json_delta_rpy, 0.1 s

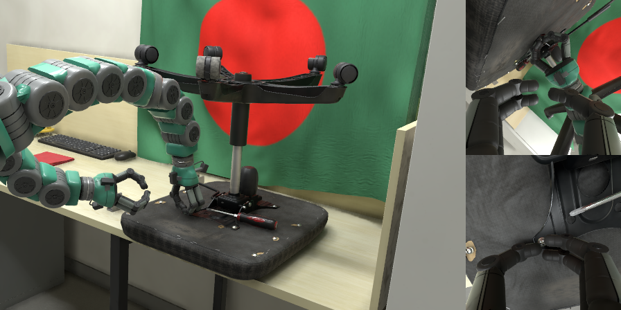R 806 -321 70, 12 -7 -99, -38 -92 2, 1, tips 0 -11 129, 12 9 131, -12 5 129. L 682 -267 157, 75 -65 -13, 57 53 63, 12, tips 0 15 129, 12 -14 130, -12 -14 130. Camera -406 -931 591, 90 36 -25, 39 -92 7

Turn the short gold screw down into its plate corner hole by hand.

{"right": {"position": {"x": 1.1, "y": 0.7, "z": 0.4}, "rotation": {"roll": 1.4, "pitch": -0.7, "yaw": -12.1}, "grip": 0.00}, "left": {"position": {"x": 0.0, "y": -0.1, "z": 0.0}}}
